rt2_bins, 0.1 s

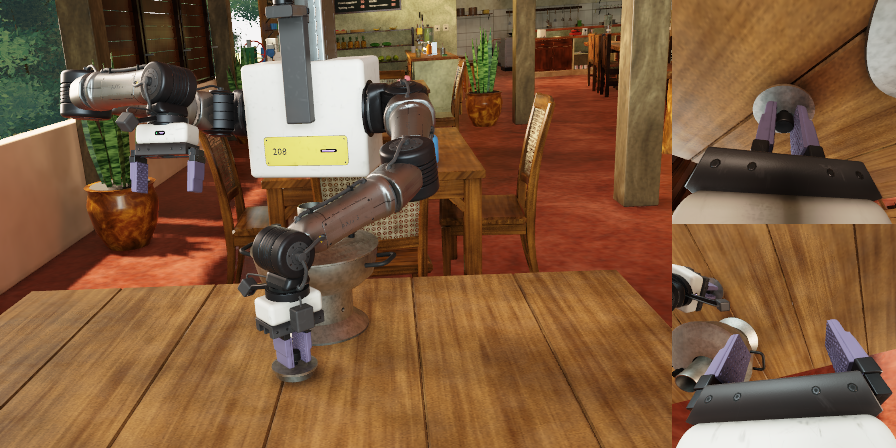R 594 -80 289, 31 1 -95, 3 -100 0, 94. L 686 160 34, 0 1 -100, -78 62 0, 20. Base. Camera 1611 530 526, -92 -28 -27, -27 96 -7

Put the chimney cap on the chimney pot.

0 128 128 128 128 128 128 1 128 128 141 128 128 128 255 128 128 128
